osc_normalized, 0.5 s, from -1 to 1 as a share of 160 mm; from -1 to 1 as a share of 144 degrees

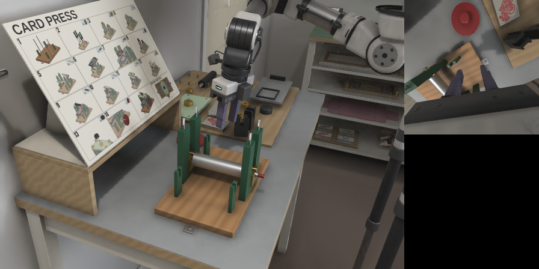R 600 264 118, 10 -2 -99, -33 -94 -1, 40. Base. Camera 357 1095 550, 30 -82 -48, -93 -37 4

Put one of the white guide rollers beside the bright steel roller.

[0.144, -0.668, -0.077, 0.005, 0.008, -0.105, 0.33, 0.000, 0.000, 0.000]
